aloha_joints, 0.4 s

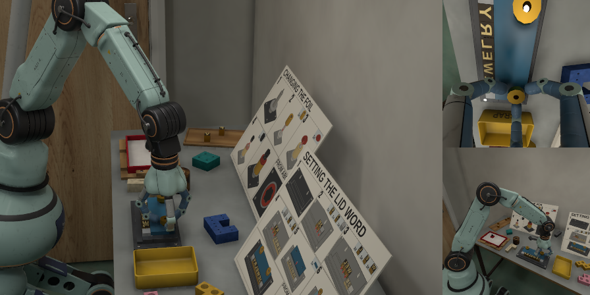R joints 51 19 103 12 52 -33, 295 -364 41, 1 0 -100, 91 -42 0, 32, tips 0 -24 132, 21 12 132, -20 12 133. Torso joints 136. Base. Camera 182 -1805 901, 15 89 -42, 99 -16 1
[0.888, 0.326, 1.794, 0.210, 0.902, -0.571, 0.22, 0.000, -0.024, 0.132, 0.021, 0.012, 0.132, -0.020, 0.012, 0.133, 0.136, 0.000, 0.000, 0.000]

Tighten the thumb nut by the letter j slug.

[0.888, 0.329, 1.789, 0.208, 0.908, -1.522, 0.22, 0.000, -0.024, 0.132, 0.021, 0.012, 0.132, -0.020, 0.012, 0.133, 0.136, 0.000, 0.000, 0.000]
